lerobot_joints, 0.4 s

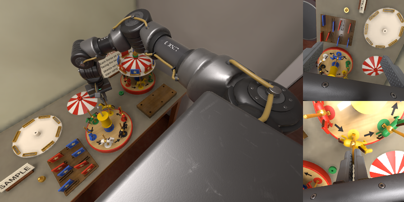R joints 90 17 -113 71 -68 7 160, 603 -190 179, 0 0 -100, 23 97 0, 5. L joints 122 15 -125 80 -70 35 -120, 600 200 422, 0 0 -100, 100 -3 0, 110. Torso joints 875. Base. Camera 103 -53 763, 43 -43 -80, -71 -71 0
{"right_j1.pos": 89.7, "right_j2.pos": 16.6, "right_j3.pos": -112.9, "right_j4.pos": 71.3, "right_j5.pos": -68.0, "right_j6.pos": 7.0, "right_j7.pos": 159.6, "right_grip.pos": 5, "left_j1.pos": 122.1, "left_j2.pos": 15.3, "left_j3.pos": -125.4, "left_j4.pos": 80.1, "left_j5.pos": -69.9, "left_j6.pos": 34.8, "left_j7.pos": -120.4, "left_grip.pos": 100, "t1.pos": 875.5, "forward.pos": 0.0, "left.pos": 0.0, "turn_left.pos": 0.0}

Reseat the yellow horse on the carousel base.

{"right_j1.pos": 89.0, "right_j2.pos": 16.7, "right_j3.pos": -112.9, "right_j4.pos": 72.3, "right_j5.pos": -67.2, "right_j6.pos": 5.0, "right_j7.pos": 160.0, "right_grip.pos": 0, "left_j1.pos": 122.0, "left_j2.pos": 15.3, "left_j3.pos": -125.4, "left_j4.pos": 80.0, "left_j5.pos": -69.9, "left_j6.pos": 34.8, "left_j7.pos": -120.4, "left_grip.pos": 100, "t1.pos": 875.5, "forward.pos": 0.0, "left.pos": 0.0, "turn_left.pos": 0.0}
